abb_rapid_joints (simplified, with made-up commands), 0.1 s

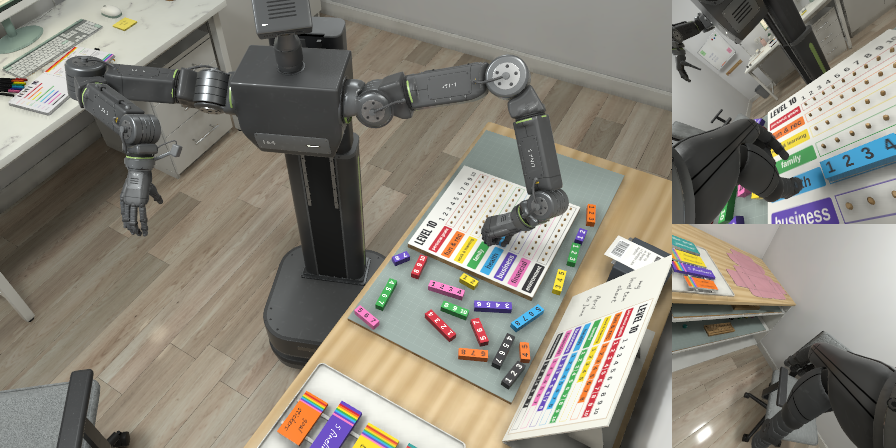R joints 144 76 -129 137 76 -72 63, 421 -259 1083, 0 0 -100, 100 0 0, 81, tips 13 -10 103, 18 89 104, 3 90 105, -11 90 102, -24 88 86. L joints 17 111 -65 91 -30 71 42, 223 528 897, -1 0 -100, 9 100 0, 15, tips 13 -20 105, 13 -59 105, 5 -36 62, -8 -34 56, -18 -33 50. Torso joints 720. Base. Camera 1250 436 2099, -64 -19 -75, -21 97 -8
T_ROB_R: MoveAbsJ [144.1,75.7,-129.5,137.4,75.6,-71.7,62.6], v10, fine, tool0;
T_ROB_R: g_MoveTo 80.6;
T_ROB_R: Set_thumb [12.6,-10.4,103.3];
T_ROB_R: Set_index [17.7,89.0,104.3];
T_ROB_R: Set_middle [3.3,89.6,105.3];
T_ROB_R: Set_ring [-10.5,89.9,102.2];
T_ROB_R: Set_little [-23.7,87.8,85.8];
T_ROB_L: MoveAbsJ [17.1,111.2,-65.1,91.3,-29.7,70.6,41.8], v10, fine, tool0;
T_ROB_L: g_MoveTo 15.4;
T_ROB_L: Set_thumb [12.7,-19.6,104.7];
T_ROB_L: Set_index [13.1,-58.6,105.0];
T_ROB_L: Set_middle [5.3,-36.5,62.2];
T_ROB_L: Set_ring [-8.4,-33.7,55.7];
T_ROB_L: Set_little [-18.1,-32.9,49.7];
Set_torso [720.0];
Set_base [0.0,0.0,0.0];

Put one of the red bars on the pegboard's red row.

T_ROB_R: MoveAbsJ [144.2,75.8,-129.5,137.4,75.6,-71.7,62.6], v10, fine, tool0;
T_ROB_R: Set_thumb [12.5,-10.3,103.3];
T_ROB_L: MoveAbsJ [15.4,107.4,-55.6,94.4,-28.1,59.8,63.7], v400, fine, tool0;
T_ROB_L: g_MoveTo 14.8;
T_ROB_L: Set_index [13.0,-58.1,105.0];
T_ROB_L: Set_middle [5.3,-36.6,61.5];
T_ROB_L: Set_ring [-8.5,-33.9,55.7];
T_ROB_L: Set_little [-17.9,-32.8,49.4];
